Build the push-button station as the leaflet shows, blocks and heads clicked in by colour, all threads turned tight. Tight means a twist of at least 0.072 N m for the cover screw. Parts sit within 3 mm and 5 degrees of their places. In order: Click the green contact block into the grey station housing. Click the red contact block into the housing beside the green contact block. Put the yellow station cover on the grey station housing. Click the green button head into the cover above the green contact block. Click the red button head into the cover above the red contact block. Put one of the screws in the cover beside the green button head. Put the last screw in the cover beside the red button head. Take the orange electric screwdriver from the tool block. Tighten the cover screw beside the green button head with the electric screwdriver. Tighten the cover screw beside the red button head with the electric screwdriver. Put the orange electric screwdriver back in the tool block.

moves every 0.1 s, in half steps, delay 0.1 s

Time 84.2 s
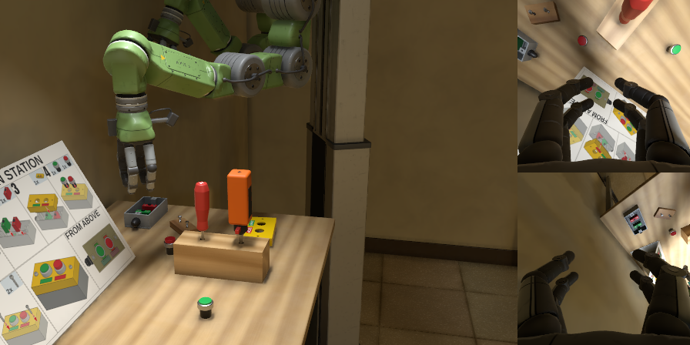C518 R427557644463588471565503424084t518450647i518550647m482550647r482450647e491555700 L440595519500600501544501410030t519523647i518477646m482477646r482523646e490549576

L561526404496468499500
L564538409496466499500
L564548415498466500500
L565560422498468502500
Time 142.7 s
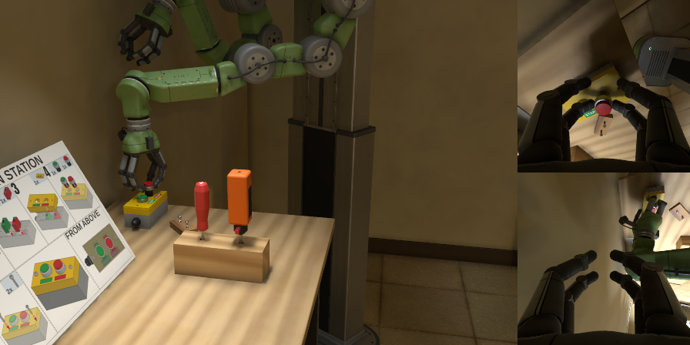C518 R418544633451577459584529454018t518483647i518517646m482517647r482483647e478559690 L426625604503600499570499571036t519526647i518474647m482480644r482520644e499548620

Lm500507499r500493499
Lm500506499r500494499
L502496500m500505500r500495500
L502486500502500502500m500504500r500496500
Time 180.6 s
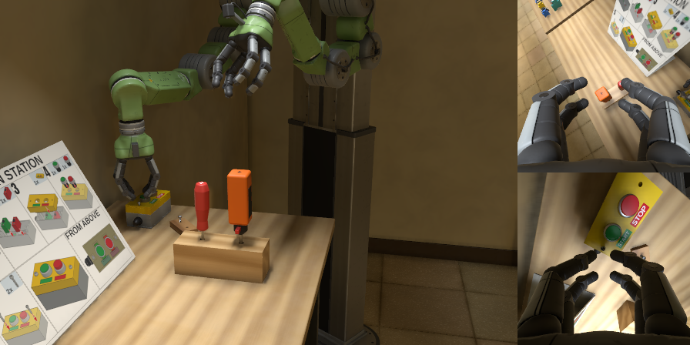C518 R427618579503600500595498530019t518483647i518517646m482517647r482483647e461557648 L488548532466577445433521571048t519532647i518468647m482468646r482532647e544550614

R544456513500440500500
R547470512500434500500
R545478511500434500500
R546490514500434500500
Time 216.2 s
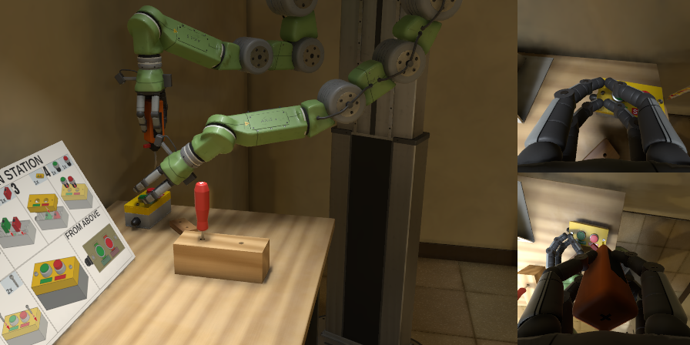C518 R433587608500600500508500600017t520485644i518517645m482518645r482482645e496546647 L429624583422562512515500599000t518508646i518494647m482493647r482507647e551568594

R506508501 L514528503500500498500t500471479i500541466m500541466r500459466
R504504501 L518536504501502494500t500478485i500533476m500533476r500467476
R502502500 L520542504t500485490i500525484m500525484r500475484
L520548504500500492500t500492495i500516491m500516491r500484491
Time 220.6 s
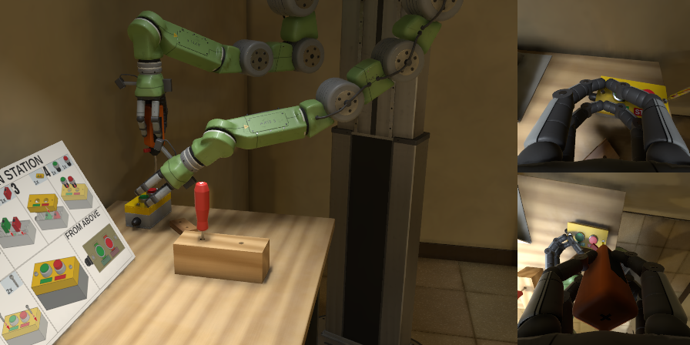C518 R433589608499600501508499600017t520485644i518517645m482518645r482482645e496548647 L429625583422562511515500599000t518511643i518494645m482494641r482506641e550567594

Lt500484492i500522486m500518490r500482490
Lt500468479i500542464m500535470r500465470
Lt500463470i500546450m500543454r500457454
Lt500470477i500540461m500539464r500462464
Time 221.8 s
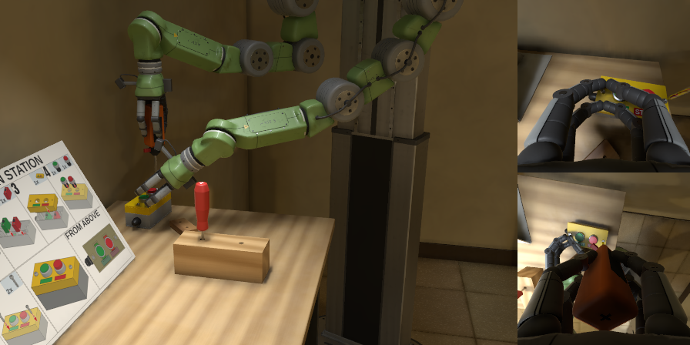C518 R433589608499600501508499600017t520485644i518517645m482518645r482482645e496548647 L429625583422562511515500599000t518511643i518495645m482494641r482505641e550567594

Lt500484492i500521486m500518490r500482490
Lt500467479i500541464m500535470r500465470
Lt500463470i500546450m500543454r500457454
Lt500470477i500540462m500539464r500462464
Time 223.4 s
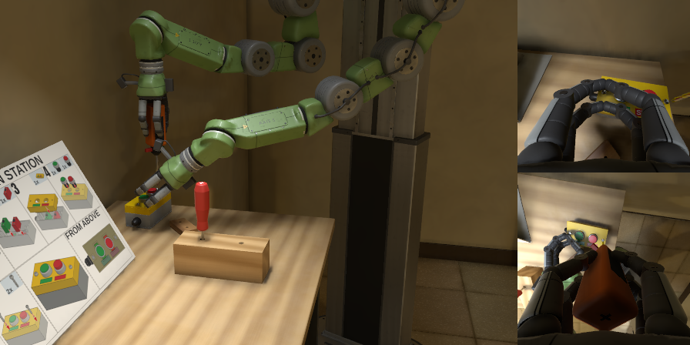C518 R434589608499600501508499600017t520485644i518517645m482518645r482482645e496548647 L428626583422562511514501599000t518506641i518498642m482496639r482505639e549566593

Lt500478484i500533472m500531478r500468478
Lt501484489i500526480m500525485r500475485
Lt501490494i500518488m500518492r500482492
R498500500 Lt500495497i500510494m500510498r500490498
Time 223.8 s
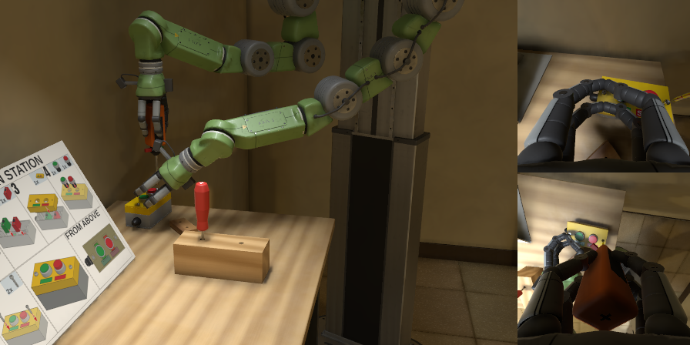C518 R433589608499600501508499600017t520485644i518517645m482518645r482482645e496548647 L428626583423562511515500599000t519507641i518497642m482496638r482505638e548566593

R498500502 Lt500501501i500502500m500502503r500498503
Lt500506503i500495504m500495506r500504506
hold
Lt500501501i500499501m500498504r500501504
Lt500481490i500526482m500521488r500479488
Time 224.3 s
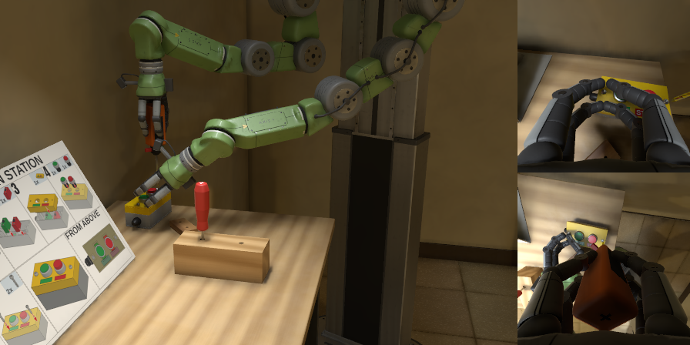C518 R434589609499600501508499600017t520485644i518517645m482518645r482482645e496548647 L429625583423562511514500599002t519512643i518493645m482495640r482505640e549566593

Lt500465476i500544459m500537468r500463468
Lt500464470i500544450m500542456r500458456
Lt500468474i500541457m500540462r500460462
Lt500474480i500536466m500535472r500465472
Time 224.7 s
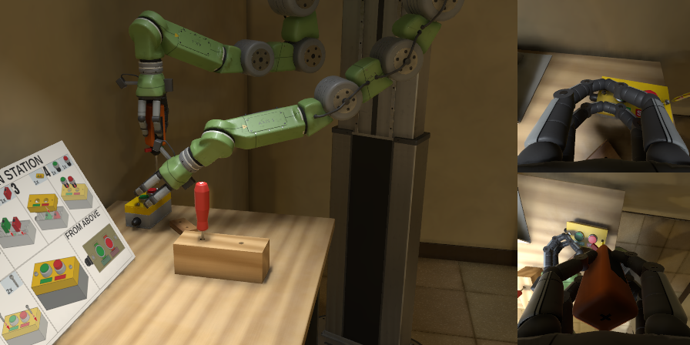C518 R433589609499600501508499600017t520485644i518517645m482518645r482482645e496548647 L428626583423562511515500599000t519506641i518497642m482495638r482504638e548566593

Lt500481486i500531475m500529481r500471481
Lt500487491i500524483m500523488r500477488
Lt500492495i500517490m500516494r500484494
Lt500497499i500508497m500508500r500492500
Lt500503502i500498502m500500504r500501504
Lt500505503i500494504m500496506r500505506
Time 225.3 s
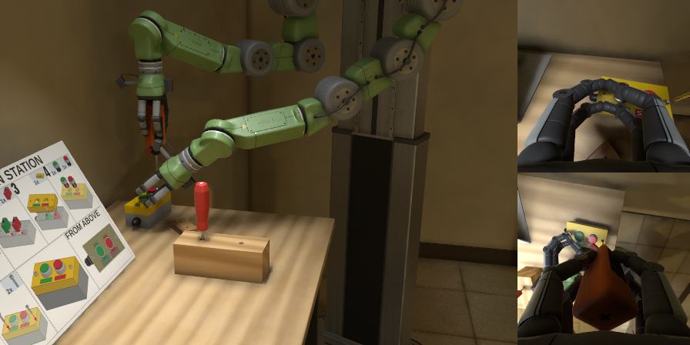C518 R433589609499600501508499600017t520485644i518517645m482518645r482482645e496548647 L428626583423562511515500599000t519508641i518497643m482495639r482505639e548566593

Li500495503m500496505r500504505
Lt500494498i500508496m500506499r500494499
Lt500475486i500533475m500527482r500473482
Lt500462472i500547452m500541460r500459460
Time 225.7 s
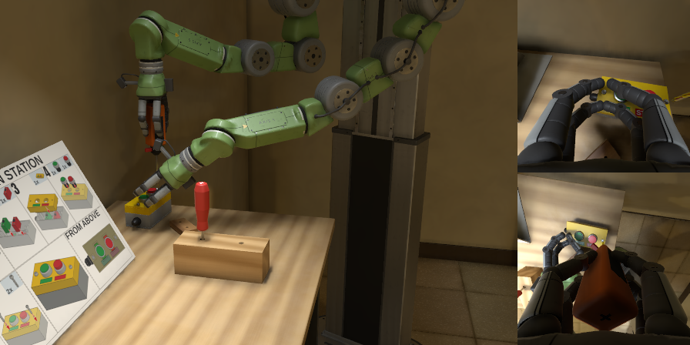C518 R434589609499600501508499600017t520485644i518517645m482518645r482482645e496548647 L428625583422562511514500599000t519509643i518496644m482495641r482505641e549566593

Lt500466474i500543455m500541460r500459460
R498500498 Lt500473479i500538465m500536470r500465470
Lt500479485i500532474m500530480r500471480
Lt500485490i500525482m500523487r500477487
Lt500491494i500517489m500516494r500484494
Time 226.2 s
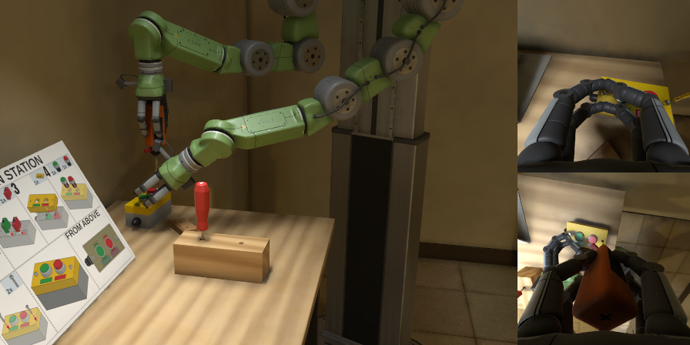C518 R433590608499600501508499600017t520485644i518517645m482518645r482482645e496548647 L428626583422562511515500599000t519505641i518496643m482496638r482504638e548566593

Lt500498498i500509495m500508499r500492499
Lt500503501i500499501m500499504r500501504
Lt500505502i500495503m500496505r500504505
Li500495503m500496505r500504505
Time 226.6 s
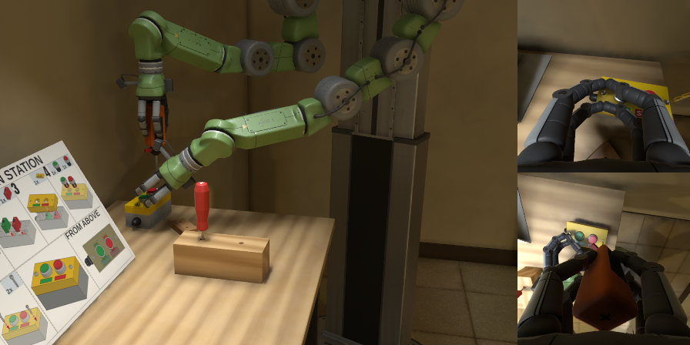C518 R433589609499600501508499600017t520485644i518517645m482518645r482482645e496548647 L428625583422562511515500599000t519509642i518496643m482495640r482505640e548566593

Lt500496498i500507497m500506500r500494500
Lt499477486i500532476m500527482r500474482
Lt499464473i500546453m500540461r500460461
Li500542456m500541460r500459460
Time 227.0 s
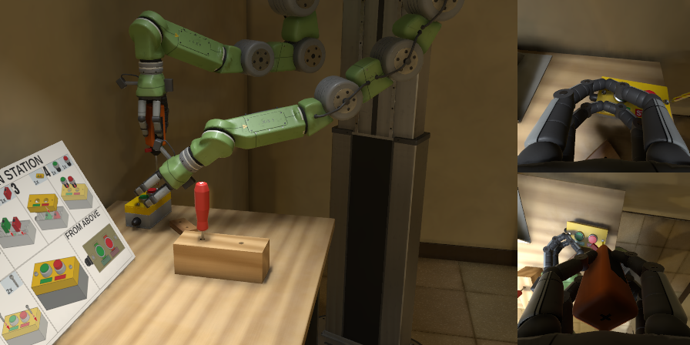C518 R433589609499600501508499600017t520485644i518517645m482518645r482482645e496548647 L428625583422562511514501599000t519507641i518497642m482495640r482505640e549566593

Lt500474481i500537466m500535471r500465471
Lt501480486i500531474m500529480r500471480
Lt501486491i500524482m500523487r500477487
Lt500492495i500516490m500516494r500484494
Lt500498499i500508496m500508500r500492500
Lt500504502i500499501m500500504r500501504
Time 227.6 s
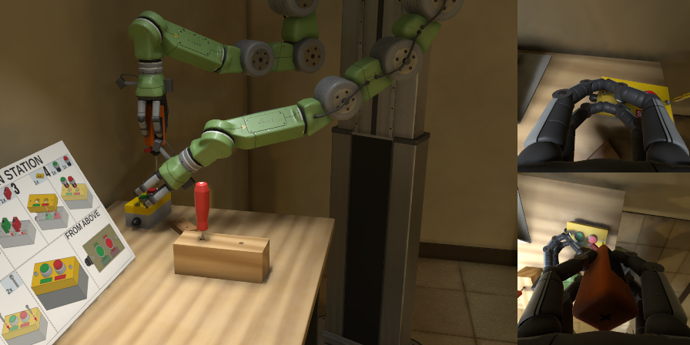C518 R433590608499600501508499600017t520485644i518517645m482518645r482482645e496548647 L428626583422562511515500599000t519506640i518496642m482495639r482504638e548566593

Lt500506503i500495503m500496505r500504505
hold
Lt500494499i500509497m500507499r500494499
Lt500475487i500533477m500527482r500473482
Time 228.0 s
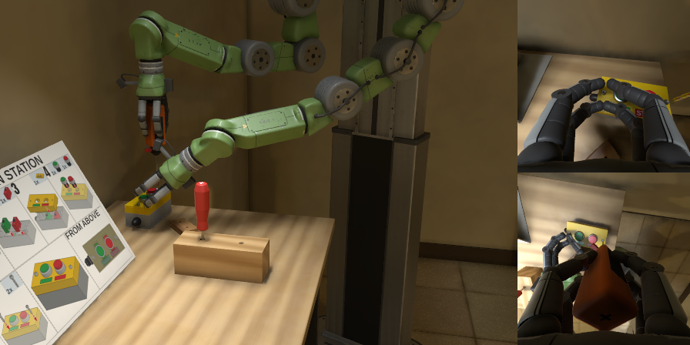C518 R434589609499600501508499600017t520485644i518517645m482518645r482482645e496548647 L428625583422562511514501599003t519512643i518493645m482494641r482506641e549566593

Lt500463473i500547453m500541460r500459460
Lt500466473m500541459r500459459
Lt500473480i500538465m500536471r500465471
Lt500479485i500532473m500530480r500471480
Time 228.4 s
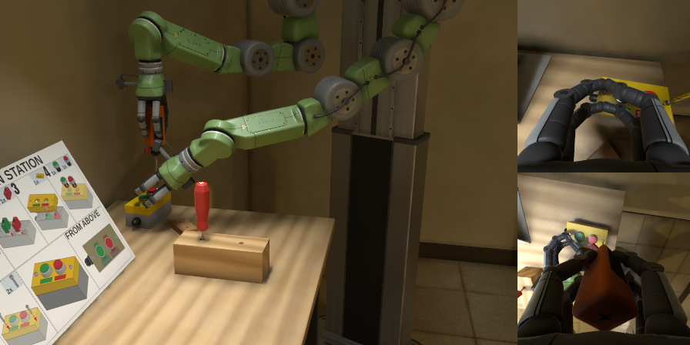C518 R433590608499600501508499600017t520485644i518517645m482518645r482482645e496548647 L428626583422562511515500599000t519505641i518497643m482495638r482504638e548566593

Lt500485490i500526481m500523487r500477487
R500500498 Lt500491494i500518489m500516494r500485494
R498506498 Lt500498498i500509496m500508500r500492500
R498508498 Lt500504501i500499501m500500504r500501504
R498508500 Lt500505502i500495503m500496506r500505506
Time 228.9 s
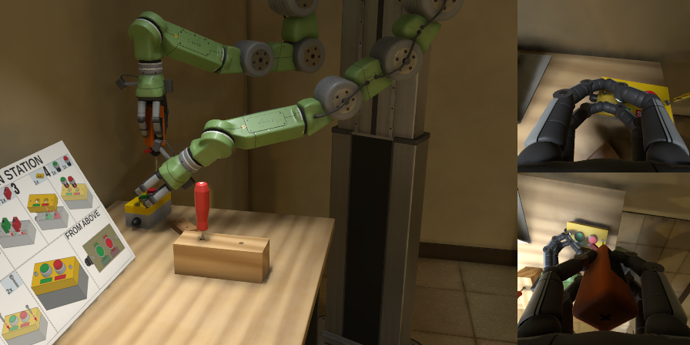C518 R433590608499600501508499600017t520485644i518517645m482518645r482482645e496549647 L428626583422562511515501599000t519507641i518497643m482495639r482504639e548566593

R498510500
R498512500 Lt500496499i500506497m500504501r500497501
R500512500 Lt499477488i500531478m500525484r500475484
R500518500500500498500 Lt499464474i500546454m500540462r500461462
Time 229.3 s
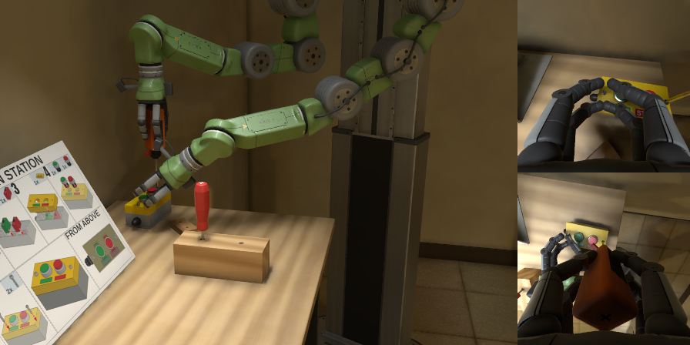C518 R433592608499600501508499600017t520485644i518517645m482518645r482482645e496550647 L428625583422562511514501599001t519511643i518494645m482494641r482505641e549566593

R500522500 Lt500466473i500543454m500542458r500459458
R500524500503500496500 Lt500472479i500539464m500537469r500464469
R502524500 Lt500479485i500533473m500531479r500470479
Lt500485490i500526481m500524486r500477486
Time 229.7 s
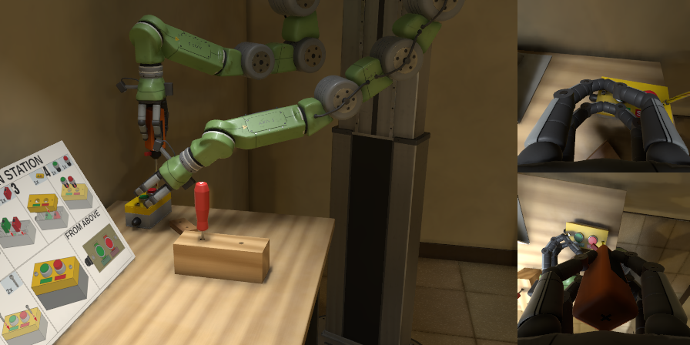C518 R433592608499600501508499600017t520485644i518517645m482518645r482482645e496550647 L428626583422562511514501599000t519505641i518497643m482495639r482504639e548566593

Lt500491494i500518488m500517492r500484492
R500526502 Lt500497498i500509495m500509498r500491498
Lt500503501i500500501m500501503r500500503
Lt500506502i500495503m500496505r500505505
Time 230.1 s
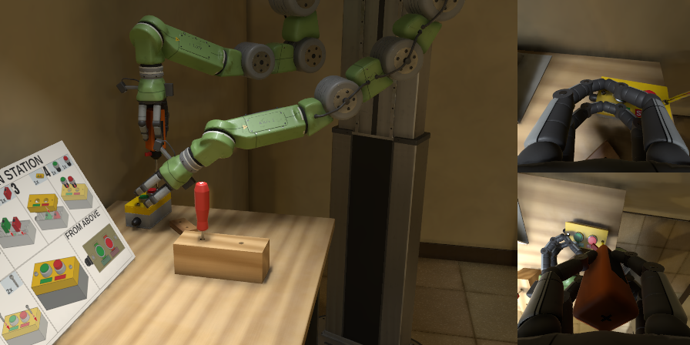C518 R433592608499600501508499600017t520485644i518518645m482518645r482482645e496550647 L428626583422562511515501599000t519507641i518497643m482495639r482505639e548566593

Lt500504502m500496505r500504505
Lt500497499i500504498m500504500r500496500
R498524500 Lt500478488i500530478m500526483r500474483
L513548505t500464474i500545455m500540461r500460461
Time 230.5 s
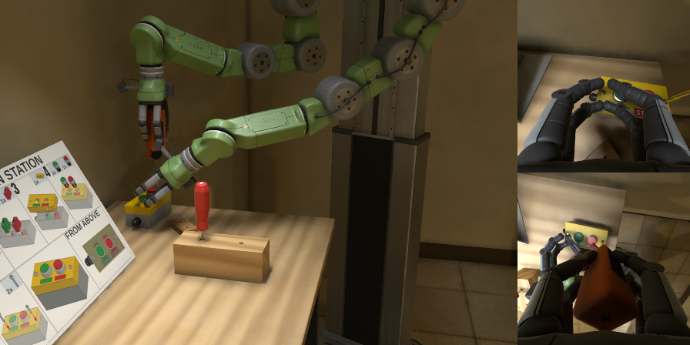C518 R434592609499600501508499600017t520485644i518518645m482518645r482482645e496550647 L429625583422562511514501599002t519511643i518493645m482494641r482506641e549566593

Lt500467474i500543455m500542458r500458458
R500524500 Lt500473480i500537465m500536469r500464469
Lt500480485i500532474m500531479r500470479
Lt500486490i500525482m500524486r500477486
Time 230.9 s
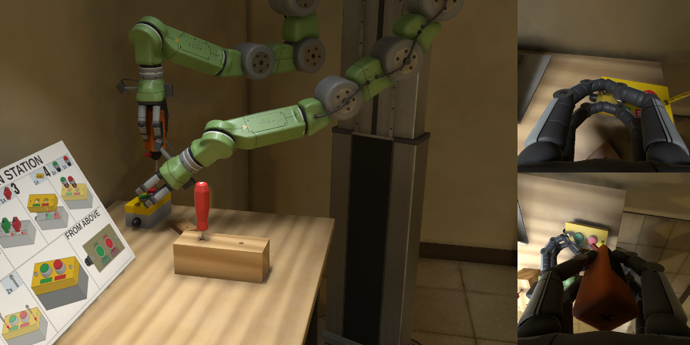C518 R433593608499600501508499600017t520485644i518518645m482518645r482482645e496550647 L428626583422562511514501599000t519505640i518497642m482495639r482504638e548566593

R500524500 Lt500492495i500517489m500517493r500484493
R500524500 Lt500497499i500509496m500509499r500491499
Lt500503502i500500501m500501503r500500503
R500524500 Lt500506503i500495504m500496505r500505505
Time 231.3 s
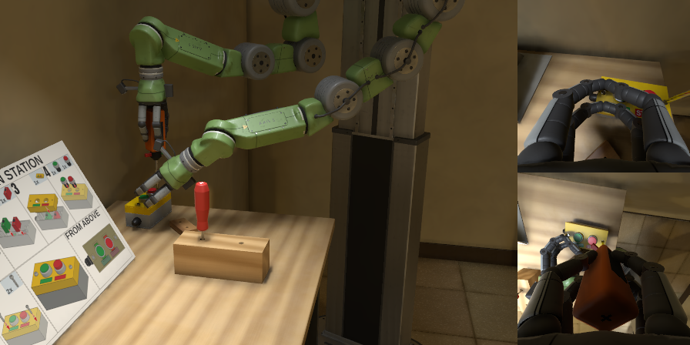C518 R433593608499600501508499600017t520485644i518518645m482518645r482482645e496550647 L428626583422562511515501599000t519507641i518497642m482495639r482505639e548566593

hold
Lt500497499i500504498m500504501r500497501
Lt500477488i500530478m500525484r500475484
Lt500464474i500545454m500540462r500460462
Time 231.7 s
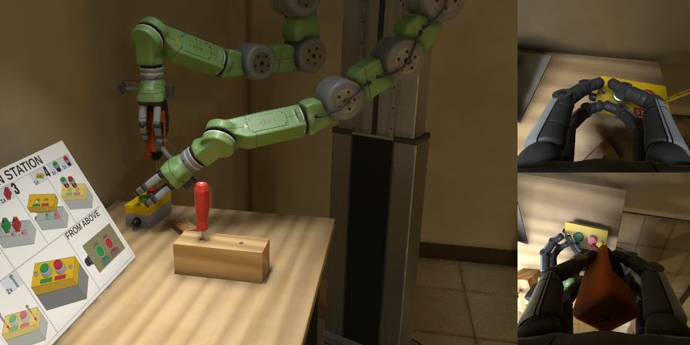C518 R434593608499600501508499600017t520485644i518518645m482518645r482482645e496551647 L429625583422562511515501599002t519512643i518493645m482494641r482506641e549566593

Lt500466473i500543454m500541458r500458458
Lt500473480i500538465m500536469r500464469
Lt500479485i500532474m500530479r500470479
Lt500486490i500525481m500524486r500476486
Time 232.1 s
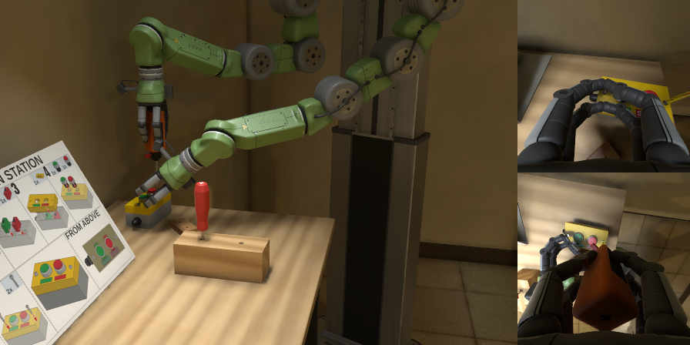C518 R433593608499600501508499600017t520485644i518517645m482518645r482482645e496551647 L428626583422562511514501599000t519505640i518497642m482496639r482504638e548566593

Lt500491495i500517489m500517493r500483493
Lt500497498i500509495m500509498r500491498
Lt500503501i500500501m500500503r500500503
R500518502 Lt500506503i500495503m500496505r500504505
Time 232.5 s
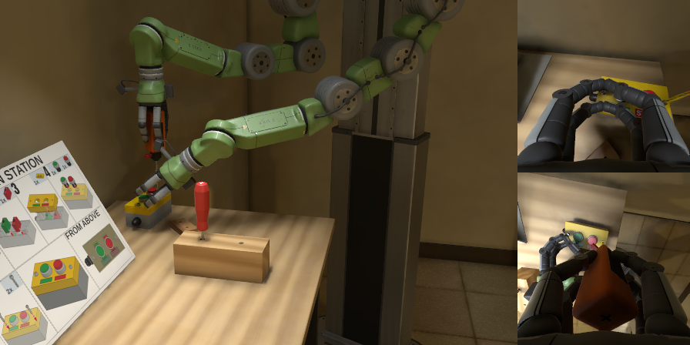C518 R433593608499600501507499600017t520485644i518517645m482518645r482482645e496551647 L428626583422562511515501599000t519507641i518496642m482495639r482505639e548566593

R500508500500498498500 Lm500496505r500504505
R498498498500494500500 L512540502i500497502
R498496498500496500500 L508520502500500498500t500488494i500515490m500510494r500490494
L502500502500500500500t500472481i500535469m500528476r500471476
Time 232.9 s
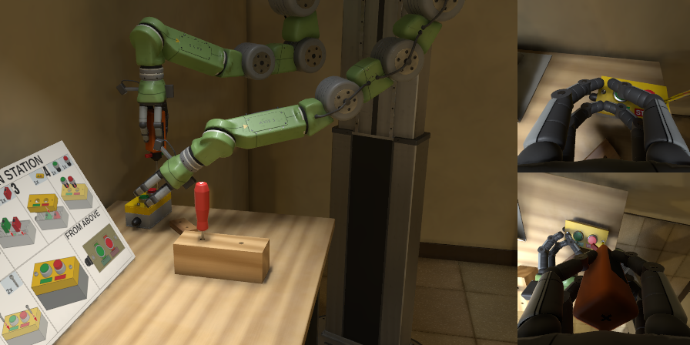C518 R434593608499600501503499600017t520485644i518517645m482518645r482482645e497550647 L429625583423562511515500599004t519512644i518492645m482495641r482506641e549566593

L502492502t500464472i500543453m500539458r500461458
R502496500 L502484500500500502500t500470477i500538462m500536464r500464464
R505492503 L506476501t499476483i500532473m500530475r500470475
R505484503500502502500 L509474504t499516504i500488505m500483507r500517507
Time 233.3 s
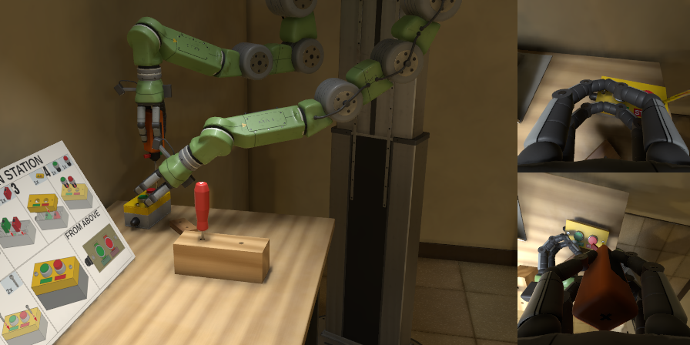C518 R432593608500600502503498600017t520485644i518517645m482518645r482482645e497550647 L428624583423563511514500599000t519506640i518497641m482496638r482504638e550567594

R504464503498508502500 L509474504
R502452502498510500500 L506476501t500516504i500488505
R502468500500506500500 L504486501t500497499i500506497m500506498r500495498
R502490500 L504496501502502500500t500474487i500534477m500535478r500465478
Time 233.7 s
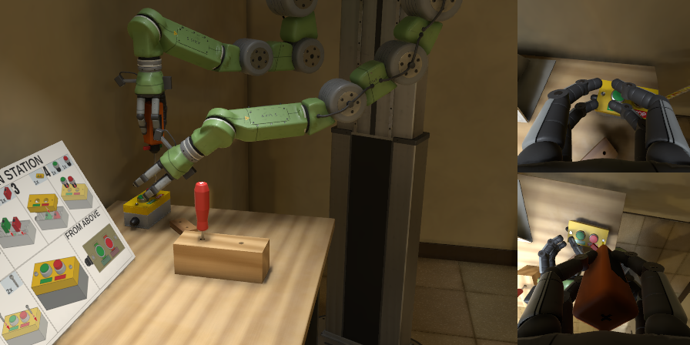C518 R433587608499600501507499600017t520485644i518517645m482518645r482482645e496546647 L429619583422562511514501599016t518520644i518488645m482482644r482518644e552567594

Lt500460474i500548454m500550456r500450457
L502498498t500469477i500538461m500540463r500460463
Lt500476484i500530474m500531476r500469476
Lt500482489i500523483m500524484r500476485
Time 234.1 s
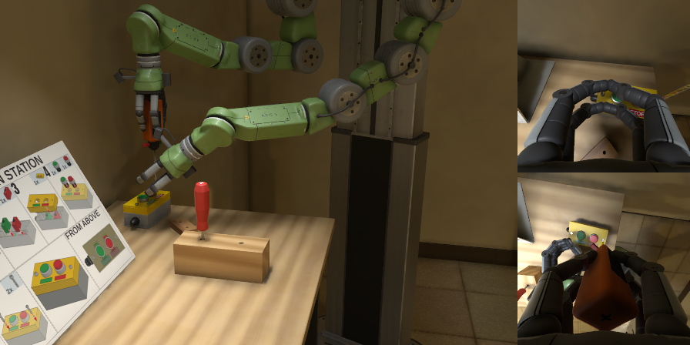C518 R432586608499600501508499600017t520485644i518517645m482518645r482482645e496545647 L429618583423562512515500599000t518509640i518501637m482496637r482505637e552567594

R506496501 Lt500488493i500517490m500517491r500483491
R508496502 Lt500494496i500509495m500509496r500491496
L502498500t500500499i500500501m500501500r500499500
Lt500507502i500491505m500492504r500508504
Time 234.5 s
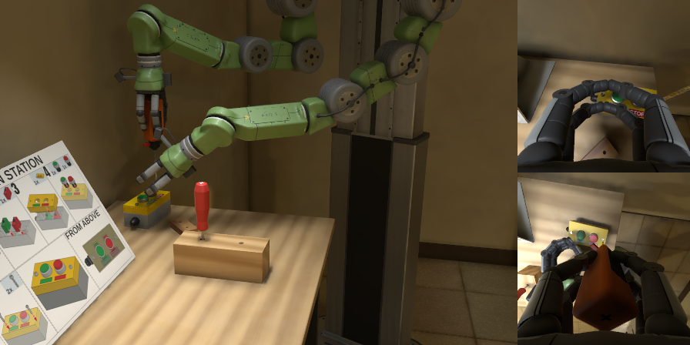C518 R433586608499600501508499600017t520485644i518517645m482518645r482482645e496545647 L429618583423562512515500599000t518511641i518501638m482495639r482505638e552567594

Lt500512504i500484508m500485506r500515506
L504498501t500506503i500490505m500491504r500509504
Lt500484493i500520487m500520488r500479488
Lt500464478i500543462m500544465r500456465
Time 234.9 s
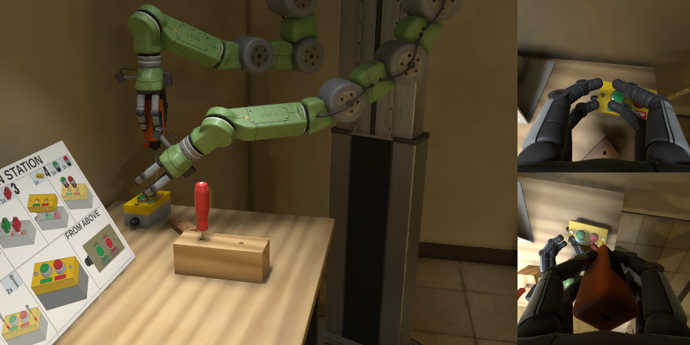C518 R433586608499600501508499600017t520485644i518517645m482518645r482482645e496545647 L429618583423562512515500599016t518521644i518489645m482484644r482516644e552567594

Lt500463474i500544456m500545459r500454459
Lt501475482i500531471m500533473r500467473
Lt501481487i500525481m500526482r500474482
Lt501487492i500518488m500519489r500482489
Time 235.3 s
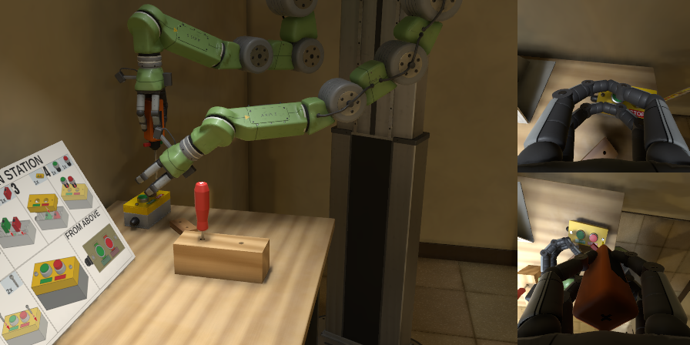C518 R433586608499600501508499600017t520485644i518517645m482518645r482482645e496545647 L429618583423562512515500599000t518509640i518501637m482495637r482504637e552567594

Lt500493496i500511494m500512494r500489495
Lt500499499i500502499m500503499r500497499
Lt500505502i500493504m500495503r500506503
Lt500511504i500484508m500486506r500514506
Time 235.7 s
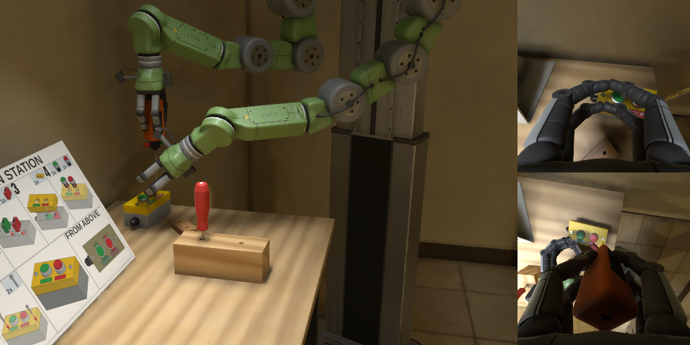C518 R433586608499600501508499600017t520485644i518517645m482518645r482482645e496545647 L429618583423562512515500599000t519512641i518500638m482494639r482506639e552567594

Lt500511504i500484508m500486506r500515506
Lt500494497i500507496m500508496r500492496
Lt500471484i500536473m500536475r500464475
Lt500459471i500548452m500549455r500450455
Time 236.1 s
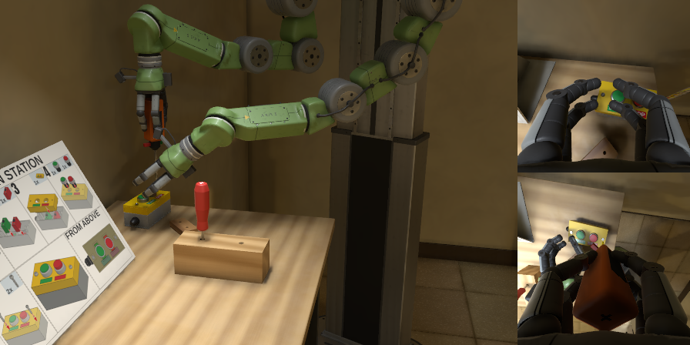C518 R433586608499600501508499600017t520485644i518517645m482518645r482482645e496546647 L429618583423562512515500599007t519516642i518493642m482489642r482512641e552567594

Lt500472480i500535467m500536468r500464469
Lt500478486i500528478m500529479r500471479
Lt499484490i500521485m500522486r500478486
Lt499490494i500514491m500515492r500486492
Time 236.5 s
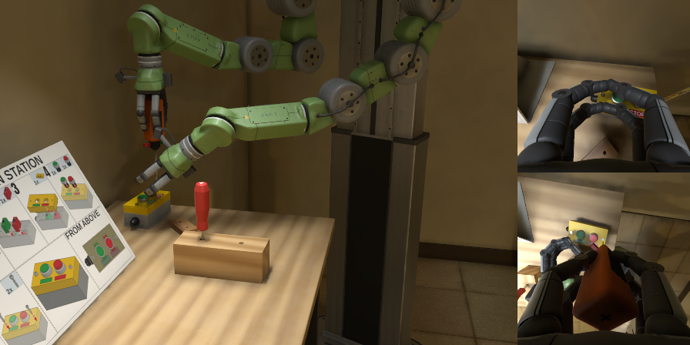C518 R433586608499600501508499600017t520485644i518517645m482518645r482482645e496546647 L429618583423562512515500599000t519509640i518500637m482495637r482504637e552567594

Lt500496497i500506497m500507497r500493497
Lt500529507i500480510m500481509r500519509
Lt500546506m500482509r500518509
Lt500539504i500483509m500484507r500516507
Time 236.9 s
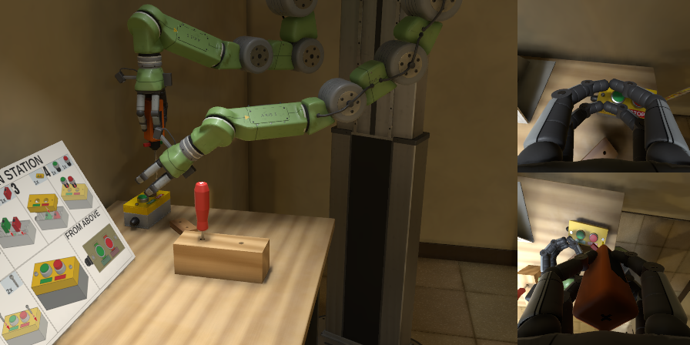C518 R433586608499600501508499600017t520485644i518517645m482518645r482482645e496546647 L429618583423562512515500599012t519523645i518495641m482489642r482511642e552567594

Li500494503m500494502
Lt500501499m500499500r500496501
Lt500492500i500502500m500507500r500493500
Lt500488500i500503500m500497500r500504500
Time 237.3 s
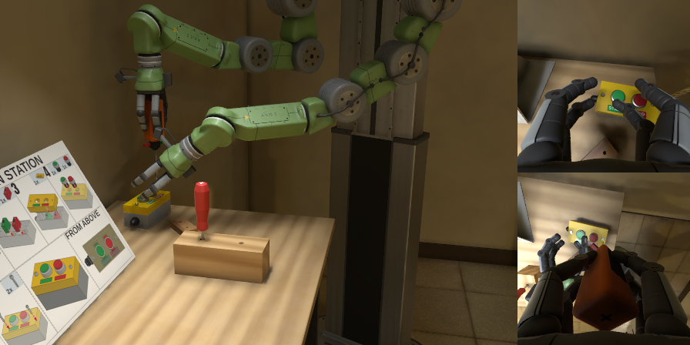C518 R433586608499600501508499600017t520485644i518517645m482518645r482482645e496546647 L429618583423562512515500599053t518552646i518483647m482478647r482521647e552567594

Lt500488500i500503500m500497500
Lt500489500i500503500r500507500
Lt500489500m500498500r500502500
Lt500489500m500499500r500501500
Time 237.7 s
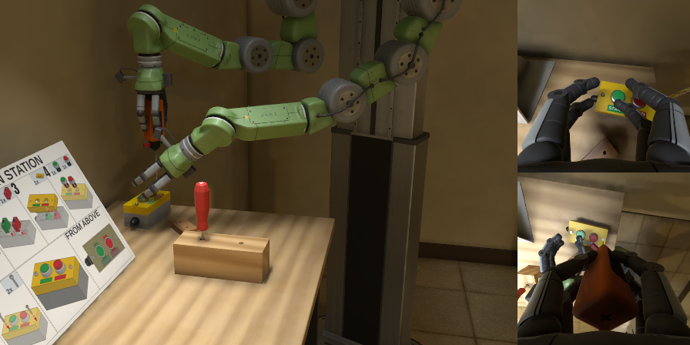C518 R433586608499600501508499600017t520485644i518517645m482518645r482482645e496546647 L429618583423562512515500599035t518537646i518486647m482476647r482525646e552567594

Lt500489500i500501500r500501500
Lt500489500
Lt500489500i500501500
Lt500489500
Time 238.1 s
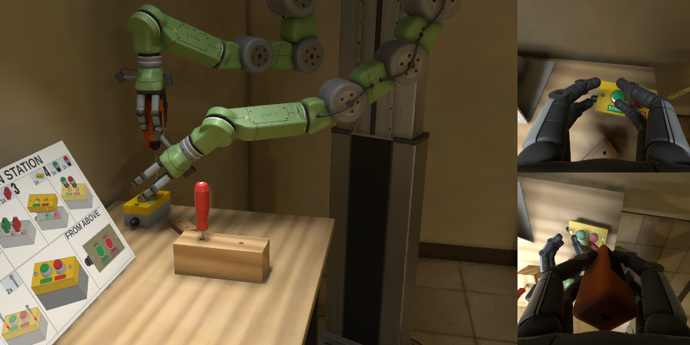C518 R433586608499600501508499600017t520485644i518517645m482518645r482482645e496546647 L429618583423562512515500599020t518524646i518487647m482476647r482525647e552567594

Lt500494500i500502499m500501500r500499500
Lt500484493i500526487m500528489r500472490
Lt500470481i500545466m500550470r500450471
Lt500462471i500550450m500556453r500444453
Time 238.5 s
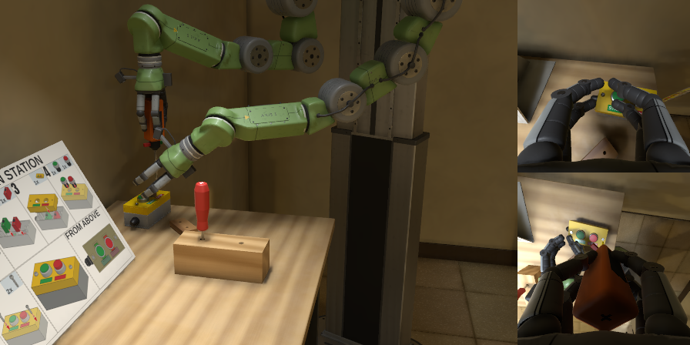C518 R433586608499600501508499600017t520485644i518517645m482518645r482482645e496546647 L429618583423562512515500599000t518510644i518498642m482489643r482513643e552567594

Lt500505503i500488505m500488507r500511506
Lt500504504i500487506m500491508r500508507
Lt500505503i500486505m500490507r500509506
Lt500498499i500501499m500502499r500498499
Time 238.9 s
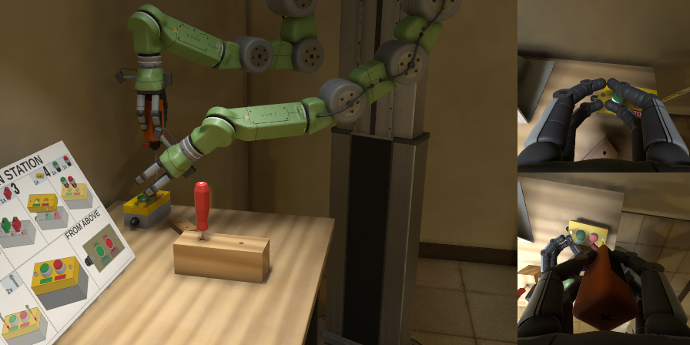C518 R433586608499600501508499600017t520485644i518517645m482518645r482482645e496546647 L429618583423562512515500599004t518513646i518493645m482490645r482511645e552567594

L506496501t500501500i500497501m500499501r500502501
L518484500t500494497i500509496m500510496r500491496
L536468495500498502500t500487494i500517491m500518491r500482492
L554452487498498500500t500495497i500509495m500509495r500490495
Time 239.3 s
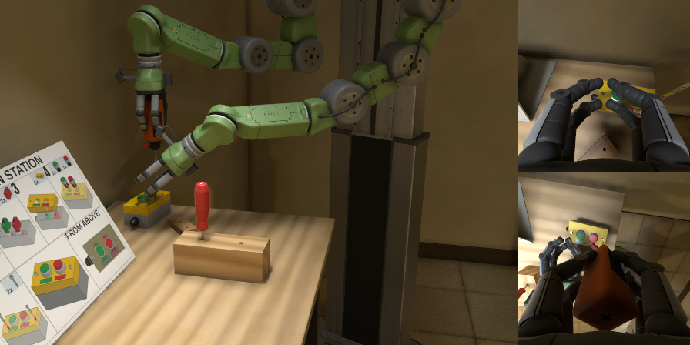C518 R433586608500600501508499600017t520485644i518517645m482518645r482482645e496546647 L431616583422562512515500599001t518510645i518494644m482493644r482509644e554568594

R506492501 L568440479494500499500t500515502i500484503m500485502r500514502
R509474496497498504500e498502498 L574432466491498496500t500528503i500468504m500469503r500529503
R515454487494496507500e503502496 L579428453487496493500t500527503i500467504m500469504r500530504
R532440462487492516500e519516498 L581426445484496490500m500478502r500521502
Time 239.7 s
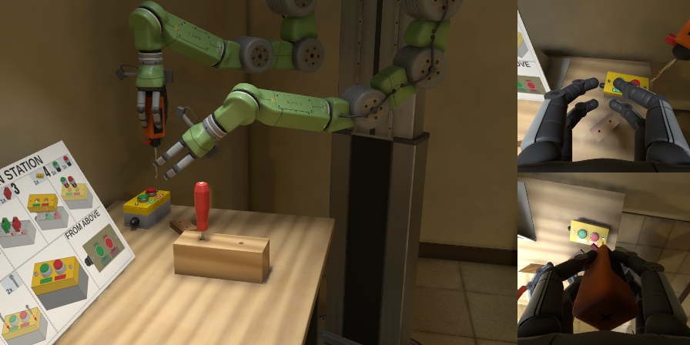C518 R434582607498600500507501600017t520485644i518517645m482518645r482482645e497546647 L446603576423564507513505599032t518527646i518478646m482478646r482523646e566571595

R549434441476486526500 L581430443482496488500i500490500
R557430430474482529500 L584432442482496488500
R560426427474480529500 L584430440482496488500m500499500r500501500
R560434425475480523500 L584434440482496486500t500499500
